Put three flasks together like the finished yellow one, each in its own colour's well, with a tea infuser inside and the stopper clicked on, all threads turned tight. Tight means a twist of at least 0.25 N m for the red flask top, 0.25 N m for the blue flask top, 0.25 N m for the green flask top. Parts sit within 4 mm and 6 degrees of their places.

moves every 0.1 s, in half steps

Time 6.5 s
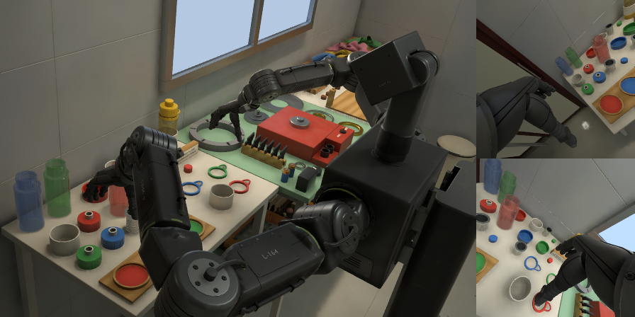C531 R513670562500600500418500558080t513490603i518589604m503590605r489590602l476588586e603618577 L459656448500600500581500442081t513510603i518411604m503410605r489410602l476412586e502625364

R502498499 L502498499
B503502501
B512506503
R500500500 L500500500 B524512505
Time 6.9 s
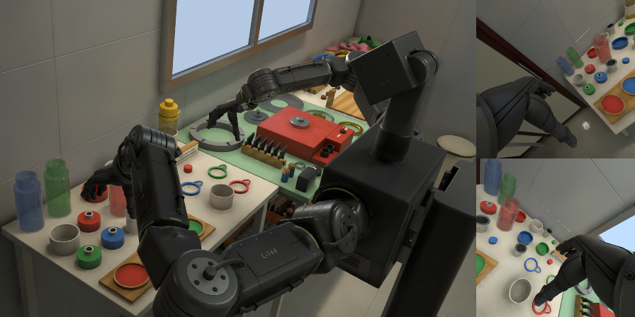C531 R510669562500600500418500557080t513490603i518589604m503590605r489590602l476588586e600618578 L457655448500600500582500442081t513510603i518411604m503410605r489410602l476412586e500625364

B535518507
B544523509
B550526510
B552528511
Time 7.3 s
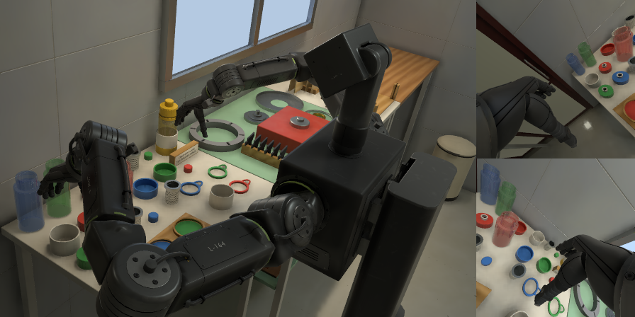C531 R484670563501600500417501555080t513490603i518589604m503590605r489590602l476588586e577618580 L434656447500600500583500445081t513510603i518411604m503410605r489410602l476412586e483625364

B550527511
B546525510
B540521508
B531516506
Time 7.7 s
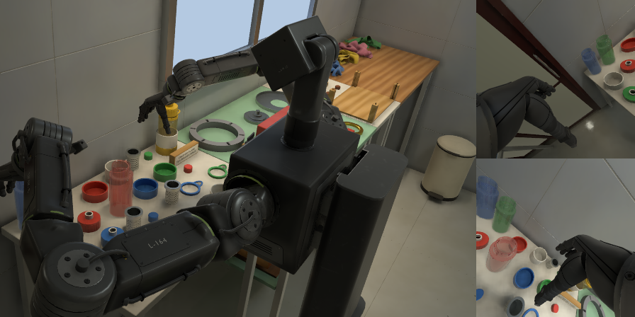C531 R460670562501600500415501553080t513490603i518589604m503590605r489590602l476588586e552618582 L413656445501600500585500447081t513510603i518411604m503410605r489410602l476412586e463626363

B519510504
hold
hold
hold
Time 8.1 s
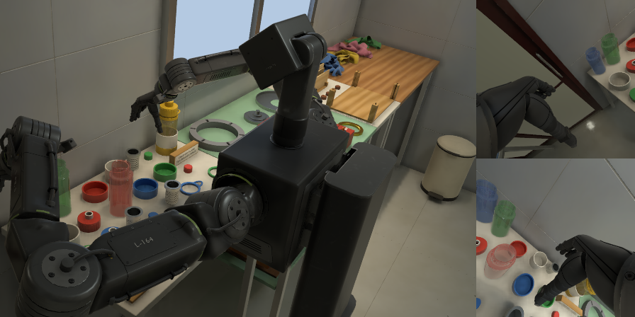C531 R457669561500600500415500553080t513490603i518589604m503590605r489590602l476588586e546618583 L410655444500600500585500447081t513510603i518411604m503410605r489410602l476412586e459626363

hold
hold
hold
hold
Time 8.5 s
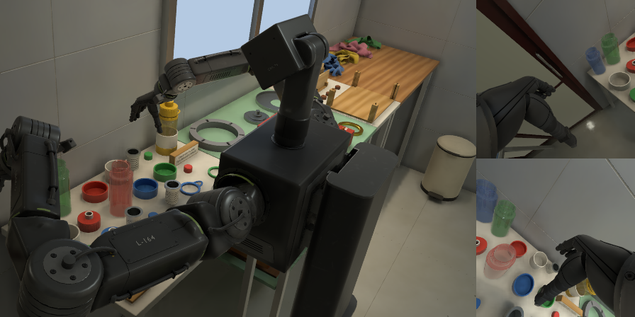C531 R456670562501600500415501553080t513490603i518589604m503590605r489590602l476588586e545618582 L409656445501600500585500447081t513510603i518411604m503410605r489410602l476412586e459625363

hold
hold
hold
hold
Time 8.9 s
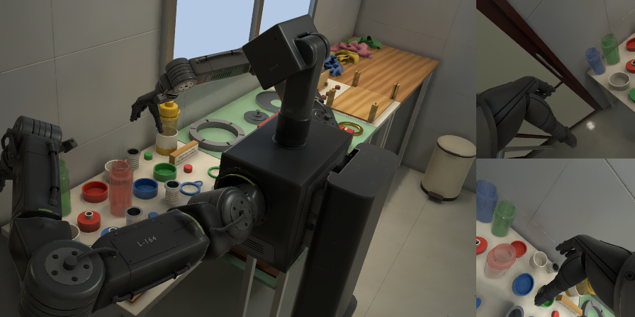C531 R457670562500600500415500553080t513490603i518589604m503590605r489590602l476588586e545618582 L410655444500600500585500447081t513510603i518411604m503410605r489410602l476412586e459625363

hold
R502504499 L502504499
R504514498e498516501 L504514498e498514501
R504532500e498530501 L504530500e498528501
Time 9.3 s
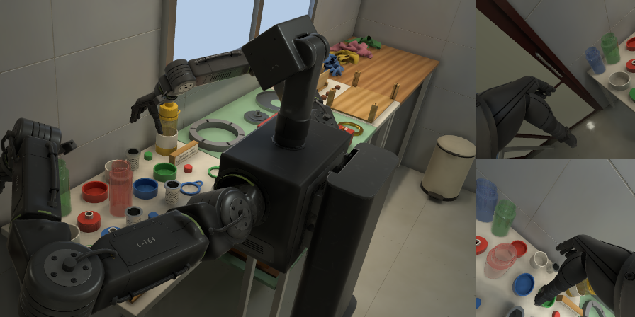C531 R457671561500600500415500553080t513490603i518589604m503590605r489590602l476588586e545619583 L410657444500600500585500447081t513510603i518411604m503410605r489410602l476412586e459626363

R503548501e498544501 L503548501e498540501
R503552501e497548499 L503550501e498544501
R502548499e497548499 L502548499e500546500
R502544499e499548498 L504544498e498546501
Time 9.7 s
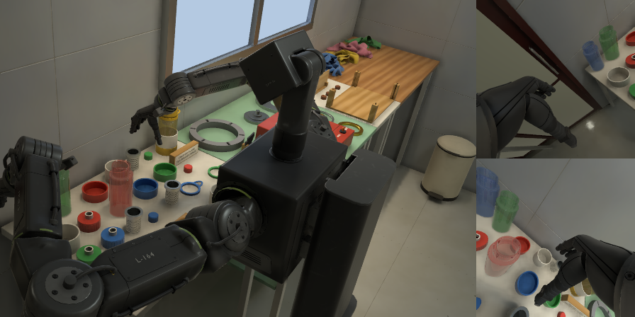C531 R456680562500600500415500553080t513490603i518589604m503590605r489590602l476588586e545626583 L410666444500600500585500447081t513510603i518411604m503410605r489410602l476412586e459634363

R502546499e497550499 L504546498e499548503
R503548501e498552501 L503550501e499550503
R503550501e498552501 L503550501e499548503
R503548501e500550500 L503548501e499546503
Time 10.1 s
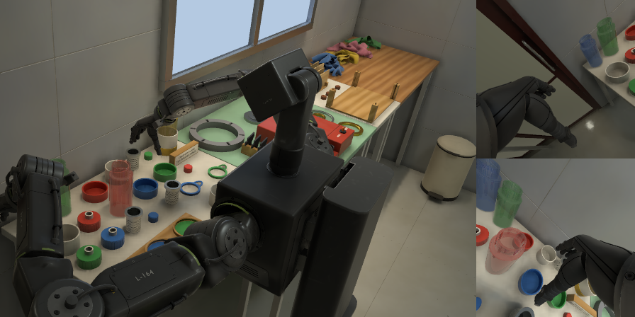C531 R456689562500600500415500553080t513490603i518589604m503590605r489590602l476588586e545635583 L410675444500600500585500447081t513510603i518411604m503410605r489410602l476412586e459643363

R502548499e500552500 L502546499e499548503
R504540498e499548498 L502538499e499548503
R502526499e499534498 L502526499e497534503
R503510501
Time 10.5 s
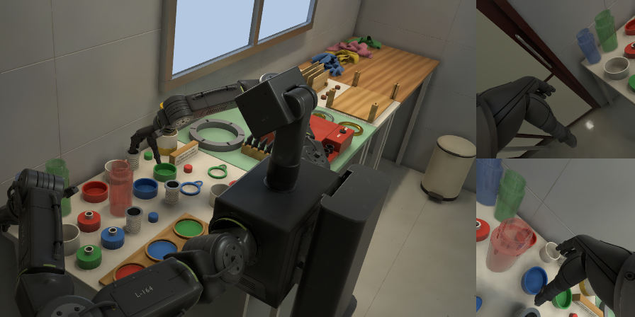C531 R456696562500600500415500553080t513490603i518589604m503590605r489590602l476588586e545644582 L410682444500600500585500447081t513510603i518411604m503410605r489410602l476412586e459651363

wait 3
R502500499
hold
hold
Li501500500r500509501l500502501
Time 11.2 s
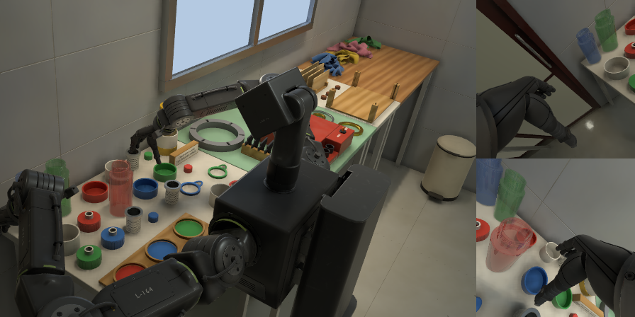C531 R456696562500600500415500553080t513490603i518589604m503590605r489590602l476588586e545644582 L410682444500600500585500447081t513510603i518411604m503410605r489410602l476412586e459651363

Lm501500500r500536496l502520506
Li502500500m502500500r502553473l505545497
Lr502543457l506551473
Lr502519463l503531461
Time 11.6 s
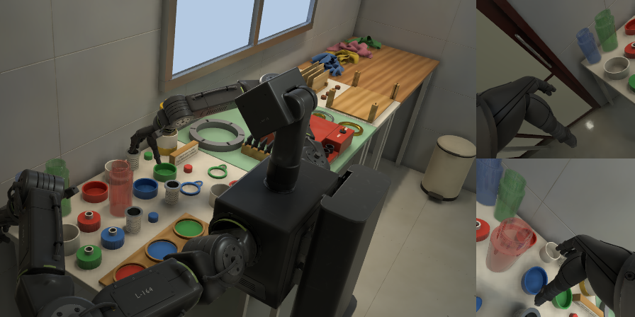C531 R456696562500600500415500553080t513490603i518589604m503590605r489590602l476588586e545644582 L410682444500600500585500447081t513510603i520411604m505410605r491464577l481458582e459651363

Ll502510471
hold
Lr500500496l501500495
Lr500499497l500499497
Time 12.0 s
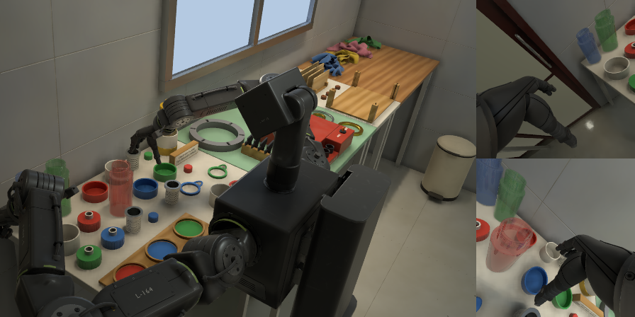C531 R456696562500600500415500553080t513490603i518589604m503590605r489590602l476588586e545644582 L410682444500600500585500447081t513511603i520411604m505410605r491467558l482468553e459651363

Ri501500500r500491501l500498501
Rm501500500r500464495l502480506 Lr500500499l500500499
Ri502500500m502500500r502447473l505455497
Rr502458456l506449473
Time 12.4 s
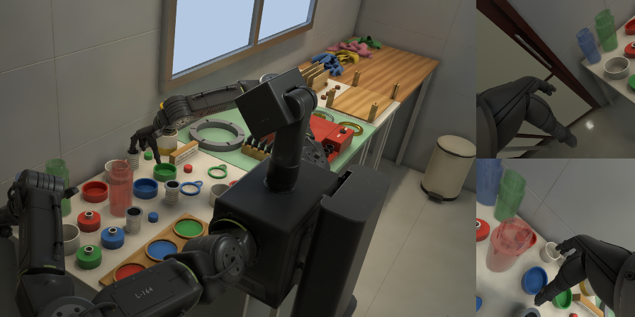C531 R456696562500600500415500553080t513490603i519589604m504590605r489552595l478565591e545644582 L410682444500600500585500447081t513511603i520411604m505410605r491466556l482467550e459651363

Rr502481463l503469461
Rr501497482l502490471
Rr500500496l500500487
Rr500500496l501500495
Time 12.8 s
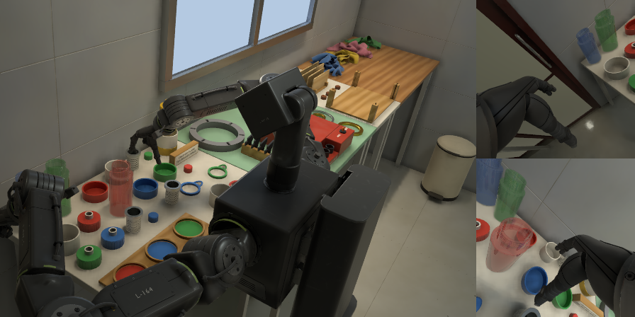C531 R456696562500600500415500553080t513489603i520589604m505590605r492533559l482532553e545644582 L410682444500600500585500447081t513511603i520411604m505410605r492466556l482467550e459651363

R503508503500498500500 L504504509500504500500
R503520507500494500500r500500498 L505512522500510500500
R503548516500486500500r500500499 L506526543500522500500e479488522
R502576525500478500500 L508540567500534500500e467490534
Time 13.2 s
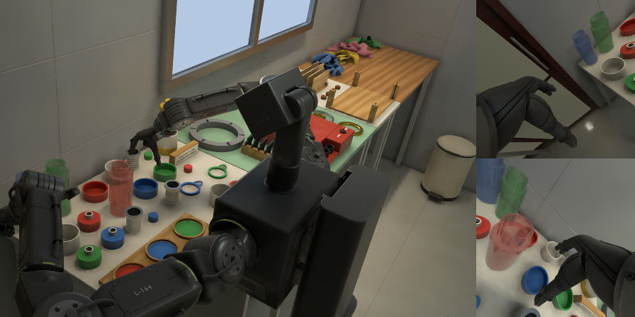C531 R457699563501600500413501550080t513489603i520589604m505590605r492533556l482533550e546646583 L410684448500600500582500443081t513511603i520411604m505410605r492466556l482467550e457650365

R502596534501472502500 L510550585500542500500e458486547
R503606536501470502500 L511556594500544500500e454478555
R503592531501474502500 L511556594503546501500e455478562
R503570523501480502500 L513558593503546501500e455476570
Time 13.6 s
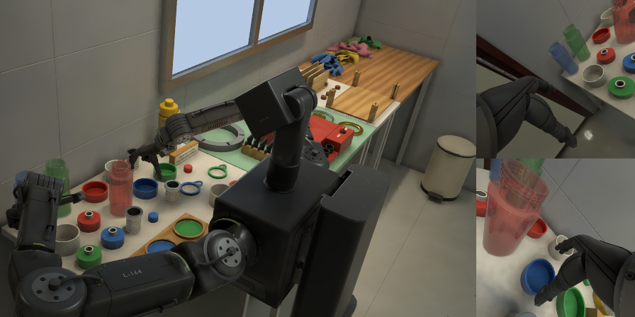C531 R456716568500600500406500534080t513489603i520589604m505590605r492533556l482533550e548654585 L411693463500600499565499424081t513511603i520411604m505410605r492466556l482467550e450647374

R504540514501488502500 L510558592503546501500e453482578
R503518507 L511558594503546501500e453490582
L511558594502546499500
R502500499 L511558594502546499500
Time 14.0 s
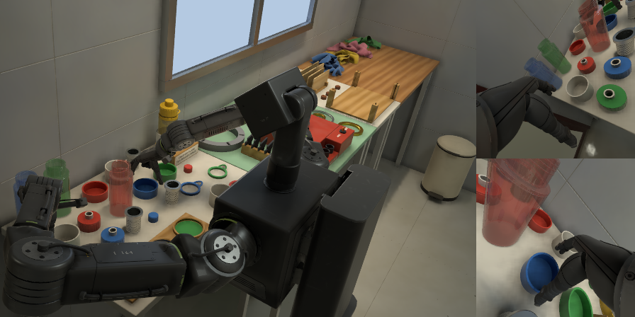C531 R457722571500600501404500529080t513489603i520589604m505590605r492533556l482533550e549656585 L413703479500600499541499409081t513511603i520411604m505410605r492466556l482467550e442644387

L511556594501546502500
L510556592501546502500
L510548581503542501500
L509538564503532501500
